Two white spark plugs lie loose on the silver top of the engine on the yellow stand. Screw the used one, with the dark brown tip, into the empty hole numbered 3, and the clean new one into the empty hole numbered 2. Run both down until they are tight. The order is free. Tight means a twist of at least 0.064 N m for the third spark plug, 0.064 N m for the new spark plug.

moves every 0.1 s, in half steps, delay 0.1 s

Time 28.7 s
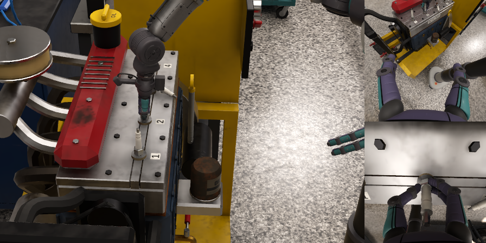C536 R477693519495600500511500599009t500490594i508509595m492511596e519614533 L564635426450565558575498566083t500550596i508451597m492451597e635583407

R504498501498536500500
hold
hold
Rt500530476i500476484m500472481
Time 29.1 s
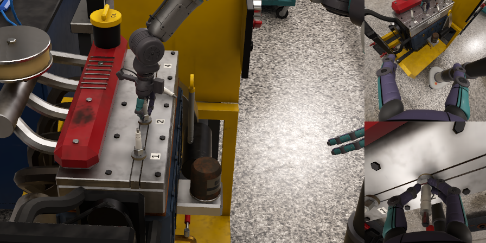C536 R477693520494600500533501594009t500489594i508509595m492511595e519614532 L564635426450565558575498566083t500550596i508451597m492451597e635583407

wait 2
Rt500518491i500487494m500484493
Rt500500499i500500501m500500501
Rt500500499i500501500
Rt500500499m500501500
Rt500501499i500501499
Rt500500499m500501499
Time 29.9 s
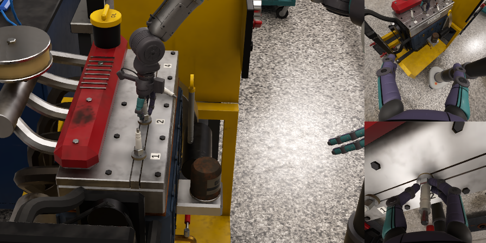C536 R477693520495600500533502594016t500486594i508512596m492514596e519614532 L564635426450565558575498566083t500550596i508451597m492451597e635583407

Rt500499500i500503500m500503500
Rt500499500m500502500
R502498501500502500500t500499500
hold
R500488500e502494508
R500470500t500501500i500499500e504484516
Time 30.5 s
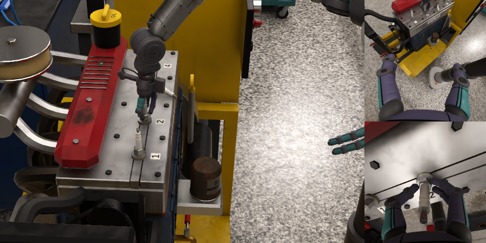C536 R477693520495600500534502594019t500484594i508514596m492515596e520613533 L564635426450565558575498566083t500550596i508451597m492451597e635583407

R500452500t500500501i500501500m500501500
R500434500t500499501i500503500m500502500
R500432500t500497502i500504501m500502501
R500444500m500502501
